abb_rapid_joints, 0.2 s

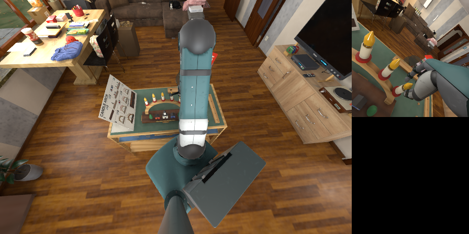R joints 38 29 134 -19 -1, 424 -268 1003, -1 -1 -100, 79 -61 0, 9, tips 8 30 124, 23 62 126, 7 45 70. Torso joints 775. Base. Camera -9 131 1709, 38 -31 -87, -63 -77 0
MoveAbsJ [38.2,28.8,133.7,-19.4,-0.9], vmax, fine, tool0;
g_MoveTo 8.7;
Set_thumb [8.0,30.0,124.4];
Set_index [23.5,62.2,125.8];
Set_middle [6.8,45.2,69.6];
Set_torso [774.7];
Set_base [0.0,0.0,0.0];

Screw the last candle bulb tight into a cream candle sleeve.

g_MoveTo 0.0;
Set_thumb [4.1,38.1,123.9];
Set_index [27.8,54.6,125.3];
Set_middle [6.8,45.1,68.7];
